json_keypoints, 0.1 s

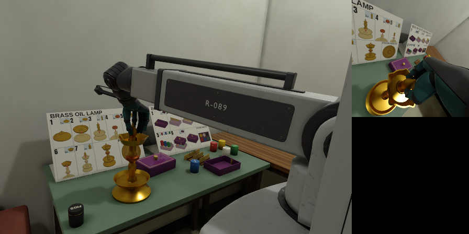R 654 132 258, 1 0 -100, 64 -77 0, 21, tips 10 28 121, 22 65 123, 4 64 123, -12 59 120, -28 61 108. Base. Camera -84 381 493, 84 -49 -22, -49 -87 6
{"arm": {"points": [653.4, 131.3, 377.6, 641.0, 147.3, 257.5, 667.4, 115.8, 257.6], "thumb": [9.7, 28.3, 121.4], "index": [22.3, 64.8, 122.8], "middle": [3.6, 64.0, 123.0], "ring": [-12.3, 59.3, 119.9], "little": [-28.0, 61.1, 107.6]}, "base": [0.0, 0.0, 0.000]}

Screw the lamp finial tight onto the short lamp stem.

{"arm": {"points": [652.7, 129.5, 377.8, 645.7, 140.6, 257.9, 660.0, 119.8, 257.8], "thumb": [22.7, 53.3, 112.4], "index": [20.0, 52.2, 119.0], "middle": [4.1, 56.0, 120.1], "ring": [-12.3, 60.0, 119.9], "little": [-27.9, 61.9, 107.6]}, "base": [0.1, -0.1, 0.000]}
